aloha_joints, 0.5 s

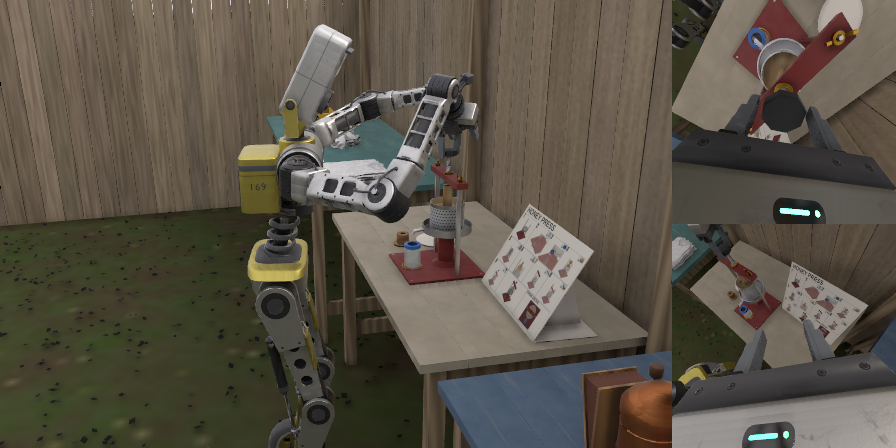R joints 88 47 -36 93 -78 95 -9, 477 -188 584, 38 65 -66, 87 -50 0, 52. L joints 110 45 -97 66 -80 102 152, 532 332 413, 0 0 -100, 76 65 0, 66. Torso joints 471. Base. Camera 152 -1862 946, 0 94 -33, 100 -1 -3
[1.918, 0.778, -1.701, 1.152, -1.388, 1.777, 2.659, 0.60, 1.530, 0.821, -0.620, 1.616, -1.364, 1.661, -0.157, 0.47, 0.471, 0.000, 0.000, 0.000]

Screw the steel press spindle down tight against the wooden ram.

[1.918, 0.778, -1.700, 1.153, -1.388, 1.778, 2.661, 0.41, 1.530, 0.821, -0.621, 1.616, -1.364, 1.661, -0.157, 0.47, 0.471, 0.000, 0.000, 0.000]
